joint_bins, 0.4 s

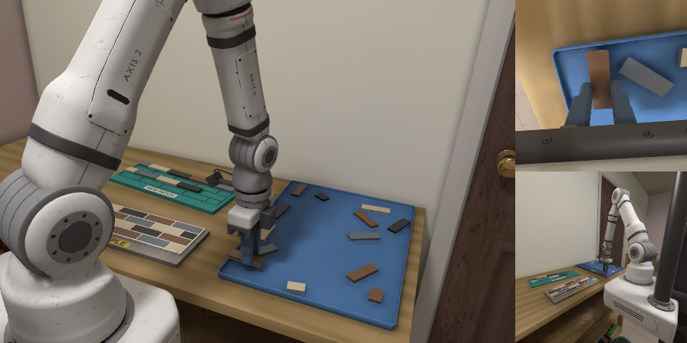R joints 20 27 137 -1 16 -108, 392 -123 39, 0 0 -100, 100 -3 0, 21. Torso joints 548. Base. Camera -263 -399 549, 84 34 -42, 39 -92 4

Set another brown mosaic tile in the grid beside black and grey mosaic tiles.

98 130 106 129 148 159 0 128 128 128 128
